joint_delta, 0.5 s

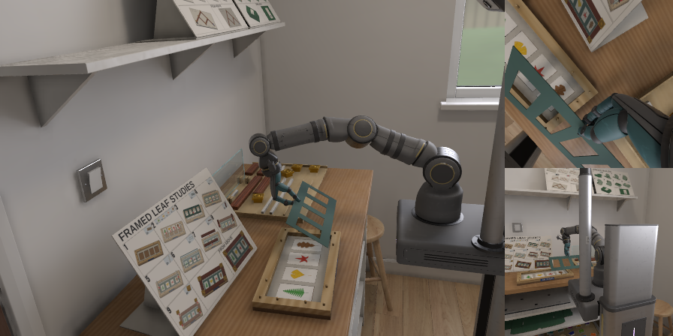R joints 3 60 37 46 -26 104 18, 484 108 125, -86 -10 -50, 50 3 -87, 0, tips 13 35 104, 18 44 105, 4 44 104. Torso joints 558. Base. Camera 201 1259 702, 32 -88 -36, -95 -32 -7

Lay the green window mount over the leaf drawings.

R501500500500500500499500t502516494i499490496m500495498 B500636501
